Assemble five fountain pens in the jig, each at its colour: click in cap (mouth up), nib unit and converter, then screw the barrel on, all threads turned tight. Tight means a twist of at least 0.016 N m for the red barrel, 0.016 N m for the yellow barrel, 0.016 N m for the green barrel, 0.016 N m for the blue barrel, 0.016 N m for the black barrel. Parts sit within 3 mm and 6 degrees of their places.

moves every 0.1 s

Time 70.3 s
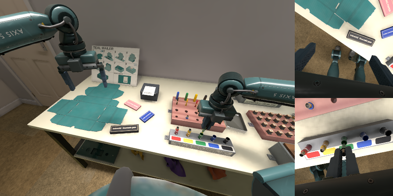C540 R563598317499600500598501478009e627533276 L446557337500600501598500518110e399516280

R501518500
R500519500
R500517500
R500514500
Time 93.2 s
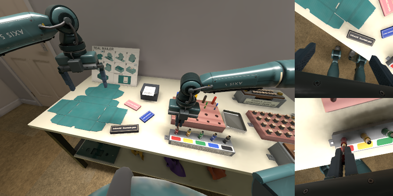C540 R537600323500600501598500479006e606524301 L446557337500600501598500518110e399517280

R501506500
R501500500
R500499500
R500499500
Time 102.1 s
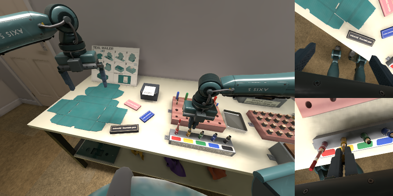C540 R550600319500600500598500479006e617527289 L446557337500600501598500518110e399516280

hold
R500498500500500500517
hold
hold
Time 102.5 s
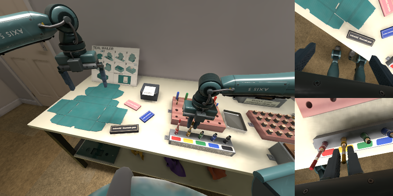C540 R550599319500600500598500479020e617527289 L446557337500600501598500518110e399516280

hold
R500499500
R500492500
R500483500
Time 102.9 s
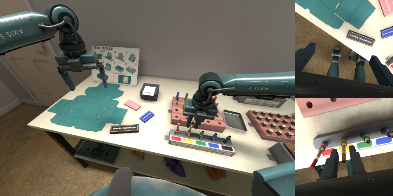C540 R550598319500600500598500479023e617526289 L446557337500600501598500518110e399517280

R500476500
R502473502e502490495
R512483514
R523495527
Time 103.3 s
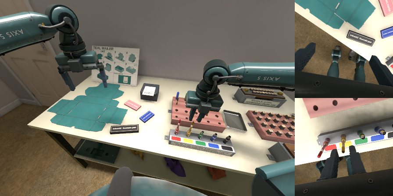C540 R552589322500600501598500479023e619524287 L446557337500600501598500518110e399517280

R531504536
R534507540
R535509540
R534509540
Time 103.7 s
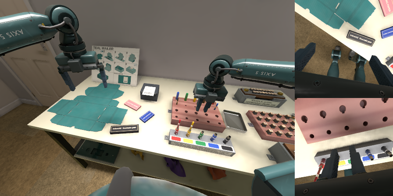C540 R566591338500600500598500479023e620527286 L446557337500600501598500518110e399517280

R534510540e494500508
R533510540
R532511538
R529513535
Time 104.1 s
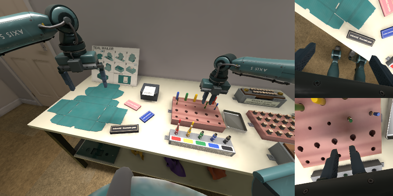C540 R580595355500600500598500479023e617527290 L446557337500600501598500518110e399517280

R522514528
R515515519
R508520510
R503526504
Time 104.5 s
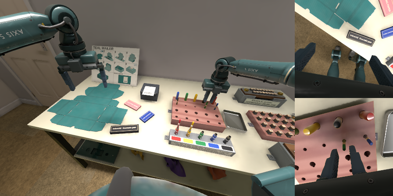C540 R587602364500600500598500479023e613530295 L446557337500600501598500518110e399517280

R500525500
R499520500
R499512500
R500506500
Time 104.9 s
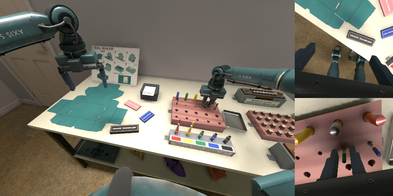C540 R587611364500600500598500479023e612533296 L446557337500600501598500518110e399517280

hold
hold
hold
R500500500500501499477
hold
